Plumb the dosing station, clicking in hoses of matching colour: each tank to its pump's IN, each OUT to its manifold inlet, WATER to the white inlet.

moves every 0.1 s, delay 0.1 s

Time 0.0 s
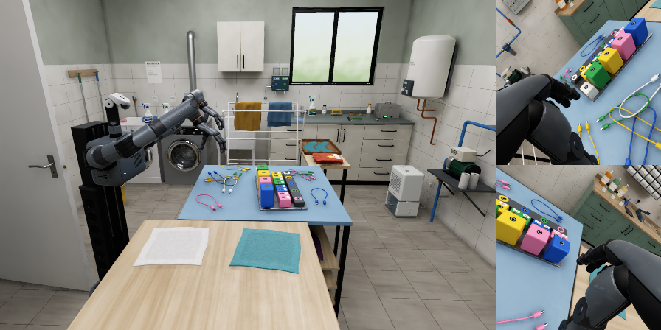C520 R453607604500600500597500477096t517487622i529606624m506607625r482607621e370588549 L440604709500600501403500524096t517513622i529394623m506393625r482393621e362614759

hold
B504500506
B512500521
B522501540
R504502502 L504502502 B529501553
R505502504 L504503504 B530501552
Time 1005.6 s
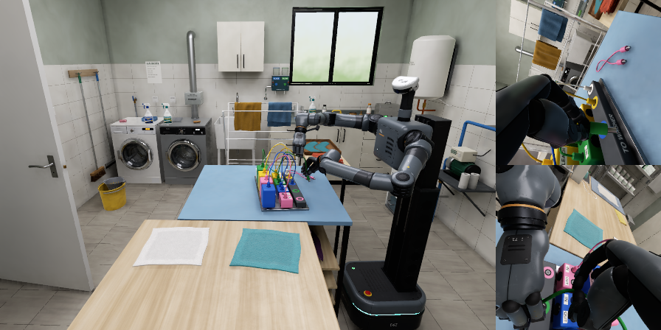C520 R570629630500600500469500405000t518536608i524551610m506545563r486543556e629592725 L582654634448583521500524403000t516461625i524447626m506452625r487452621e662627536

Rt499490501i501515499m500499507r500498509
Rt499488502i502516500m500500506r500499508
Rt499491501i501511501m500501506
Rt500497500i500504501
Rt500500499r500500501
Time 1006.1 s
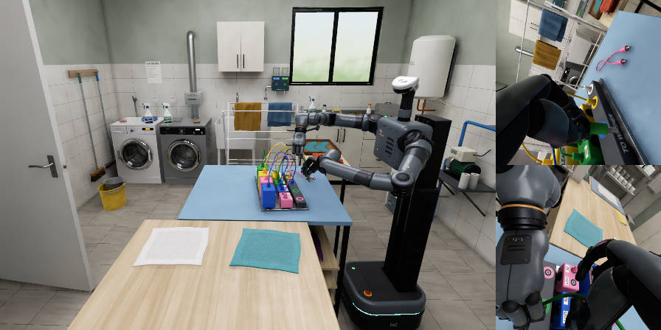C520 R570629630500600500469500405013t517526609i526567608m506544572r487541566e629592725 L582654634448583521500524403000t516461625i524447626m506452625r487452621e662627536

R500500499499499500500t500497499i500503500
R500500496493499500500t500491500i501508500
R500500494486500500500t500488502i501511501 L500499499
R500498493483500501500 L499497496501500502500
R500496492482500501500t500496501 L498494491502500506500
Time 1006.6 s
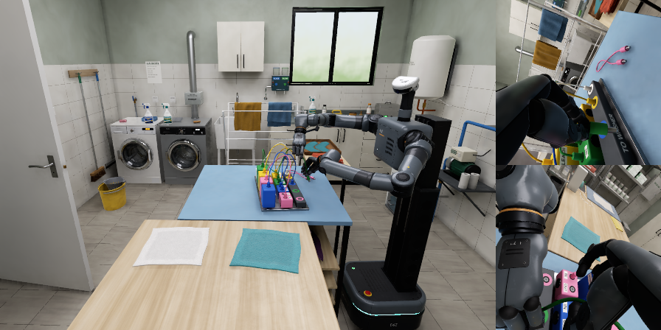C520 R570629628500599489470490405026t517518608i527575609m506544575r487541567e630596727 L582654633448583521500524403000t516461625i524447626m506452625r487452621e662627536

R500492491482500501500 L497492480504500511500
R500489492484500501500 L495491473506499514500
R501486498490500501500 L488494476505499512500
R502483504 L480498484503500508500
R504478512500501499500 L474504494502500504500
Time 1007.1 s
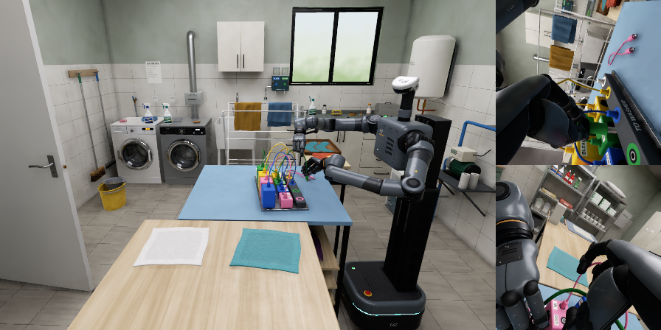C520 R570624623498592461470463412032t517514609i527579610m506544575r487541567e633603731 L578650624434571526495531405000t516461625i524447626m506452625r487452621e672632532

R505473519501503498500e508483516 L473511500
R508475525501508497500 L481516501
R511479531502513496500 L490519501
R515484538504518494500 L496516500
R516488544505522492500 L498511500
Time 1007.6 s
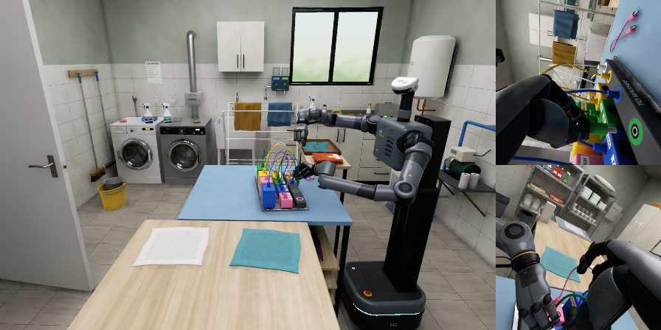C520 R573611635497593463458465416032t517514609i527579610m506544575r487541567e638596741 L567656623432568528494533406000t516461625i524447626m506452625r487452621e668639539

R516492547506525491500 L499506500
R515495547506526491500
R514496544505525491500
R514496543505525491500e532480517
R514496542506524491500
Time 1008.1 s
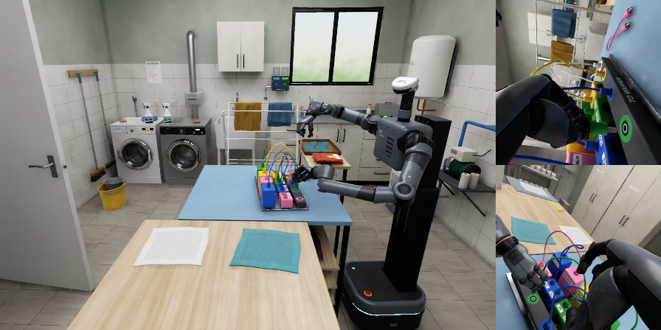C520 R580607660497596474421482442032t517514609i527579610m506544575r487541567e656585757 L566660623432568528494533406000t516461625i524447626m506452625r487452621e668641540

R513496542506524491500
R513496542505524492500
R512496540505522492500
R510497531504517493500
R506498521503512496500
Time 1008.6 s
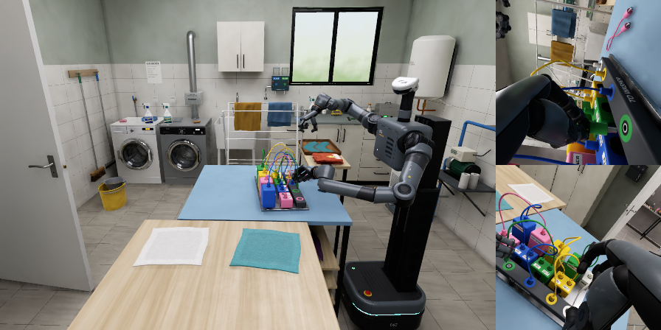C520 R588605683503599483402500482032t517514609i527579610m506544575r487541567e671577763 L567659623432568528494533406000t516461625i524447626m506452625r487452621e668641540

R503499510502506498500
hold
hold
hold
R500500500
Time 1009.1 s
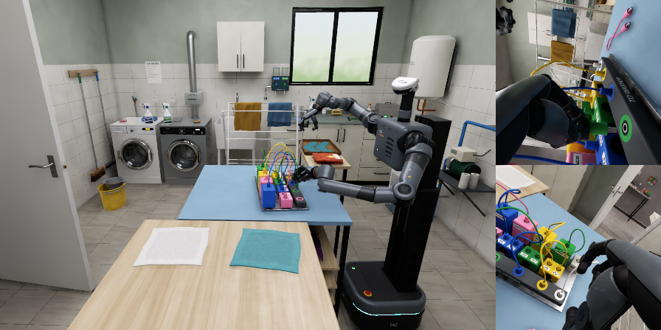C520 R589604689505599486400504493032t517514609i527579610m506544575r487541567e674575764 L566660623432568528494533406000t516461625i524447626m506452625r487452621e668641540

L499501502
L498504504
L497507506
L497508506
L498507505
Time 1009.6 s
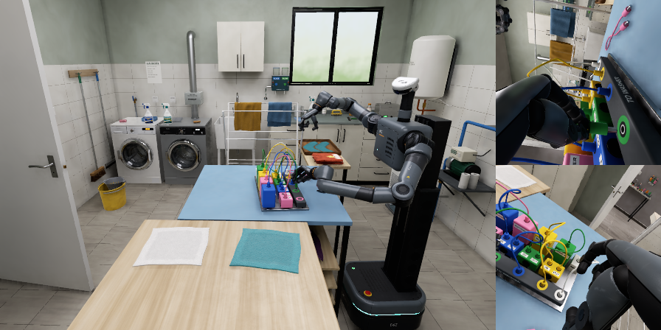C520 R589604689505599486400504493032t517514609i527579610m506544575r487541567e674576764 L565662625432568528494533406000t516461625i524447626m506452625r487452621e667641542

L499505502
L500504500
L501504499
L502505499
L503505497
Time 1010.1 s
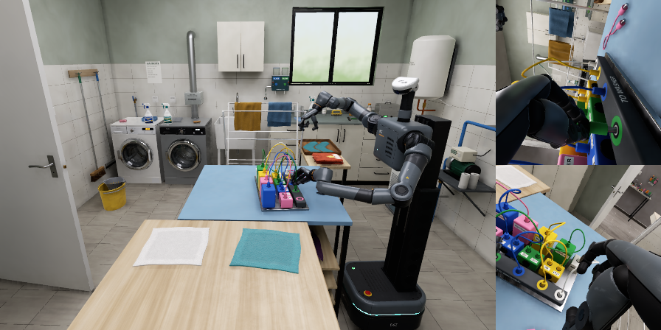C520 R589604689505599486400504493032t517514609i527579610m506544575r487541567e674576764 L565664625432568528494533406000t516461625i524447626m506452625r487452621e667643543

L504504497
hold
hold
hold
L500507499499500499500
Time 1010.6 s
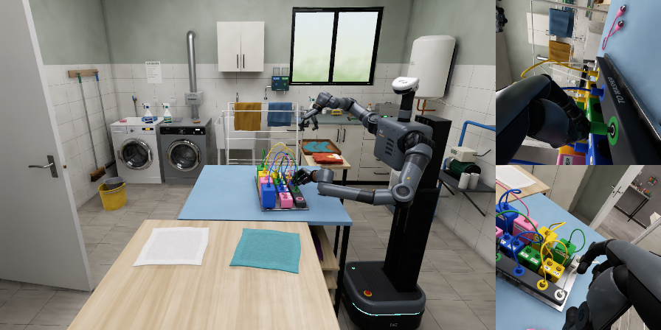C520 R590604689505599486400504493032t517514609i527579610m506544575r487541567e674576764 L566665625432567528494533406000t516460625i524446626m506452625r487452621e668644543

L499511499
L499514498499500499500
L499517498499500498500
L499518498
L499521498498500498500i499509497
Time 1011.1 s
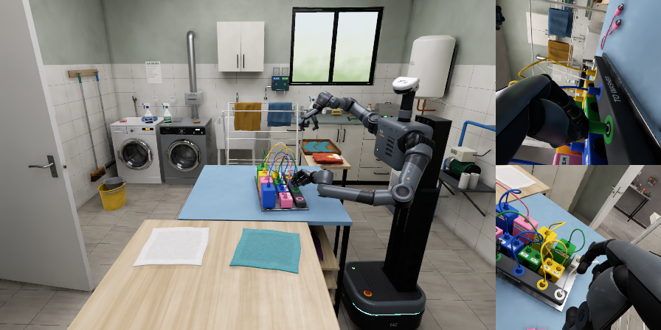C520 R590604689504599486400503493032t517514609i527579610m506544575r487541567e674575764 L566667625432567528494533406000t516459624i524445626m506451625r487452621e668644544

L499522497m500504498
L499523497497501497500
L498522497t503491497i499512496
L498522497498500497500t504490497i499513496
L499521497t504489496i499514495m500506497
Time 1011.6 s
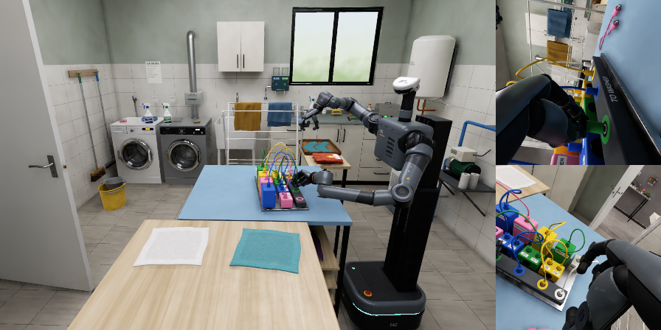C520 R590604689504599486400503493032t517514609i527579610m506544575r487541567e674575764 L566668625432568528493533406000t514457623i525441627m506449626r487452621e668645544

L499521497t504489496i499515495m500507497
Lt504488496i499516495
L499522496t504487495
Lt504486495i499518494m500508496
L498522496
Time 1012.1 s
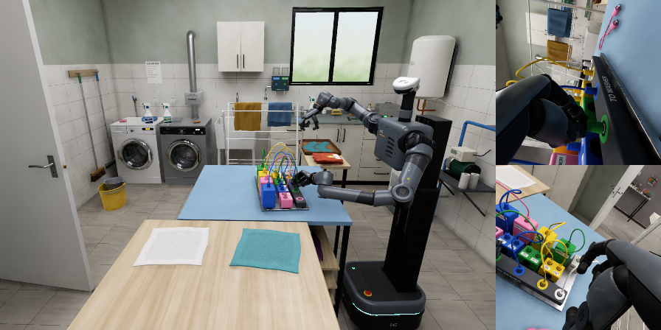C520 R590604689504599486400503493032t517514609i527579610m506544575r487541567e674576764 L566668625432568528494533406000t514456623i525441627m506449626r487452621e668645544

L498520497t505484494i498520493
hold
Lt505482493i498521493m500509495
hold
Lt505481492i498522492m500510495
Lt506480492i498523492
L499518498
L499513498499500499500t505490496i499515495m500503497r499494501
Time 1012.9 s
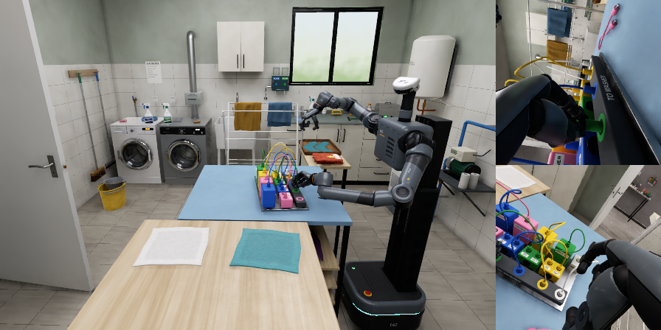C520 R590604689504599486400503493032t517514609i527579610m506544575r487541567e674576764 L566669624432568528494533406000t514455623i525439627m506448626r487452621e669645544

L500507499500500500500t503510500i500500497m500489499r499487501
L500500500t503523501i501489498m500483500r498476501
L501494500t503525501i502484498m500482499r498483499
L501492500t503523500i501488498m500487499r499490499
L501494500t501508500i500496499r500495499
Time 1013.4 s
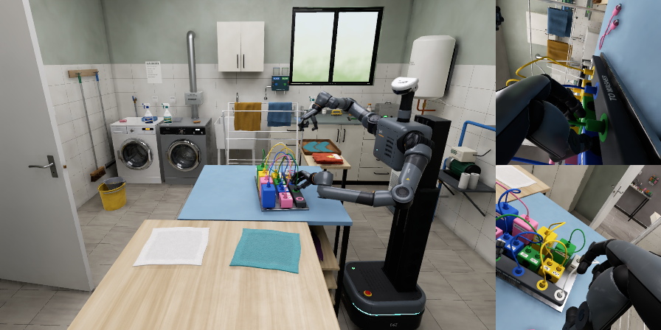C520 R589604689505599486400504493032t517514609i527579610m506544575r487541567e674576764 L566668624432568528494533406030t517476624i526427625m506431625r485431621e669645543

L502498500t500501500
L504499500
L510500500i500501500
L516499500
L516497499
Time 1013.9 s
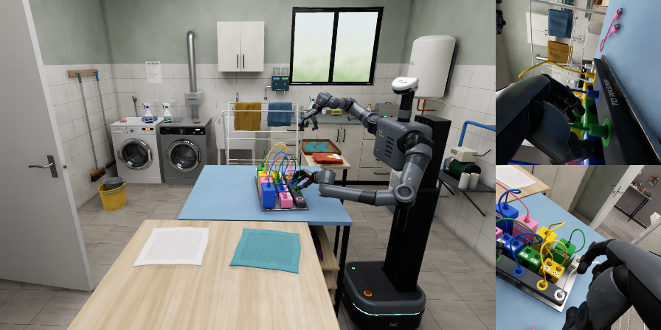C520 R589604689505599486400504493032t517514609i527579610m506544575r487541567e674576764 L569667624432568528494533406037t517480624i526427624m506427624r485427621e670644542

L514494499
L518488499
L525482500
L531475500e515485481
L533470498
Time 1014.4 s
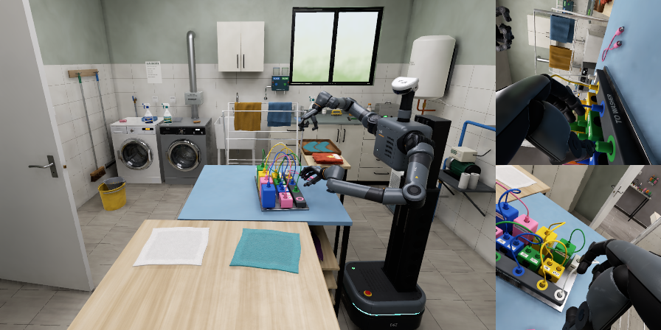C520 R589604689505599486400504493032t517514609i527579610m506544575r487541567e674576764 L580660624432568528494533406037t517480624i526427624m506427624r485427621e676640534

L530468495
L524467492
L517465485499500498500
L510462478498499497500
L503459470497498498500
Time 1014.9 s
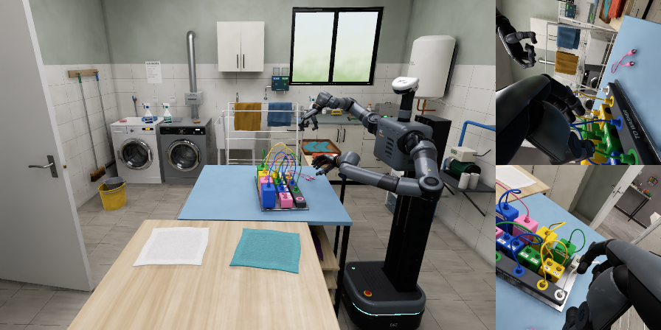C520 R589604689505599486400504493032t517514609i527579610m506544575r487541567e674575764 L594642618433569526496532405037t517480624i526427624m506427624r485427621e684627524

L499457465497498498500
L497457463498498497500
L494459463498498497500
L493461464497498497500
L493463466497498497500
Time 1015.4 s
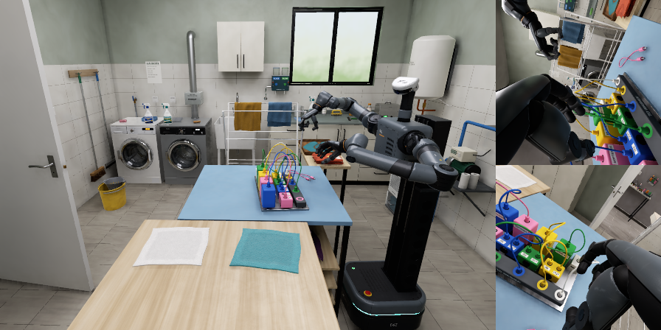C520 R589604689505599486400504493032t517514609i527579610m506544575r487541567e674575764 L593621601435573521500528404037t517480624i526427624m506427624r485427621e689611518

L495471474498498498500
L497481482498498499500
L498490491
hold
L500500500
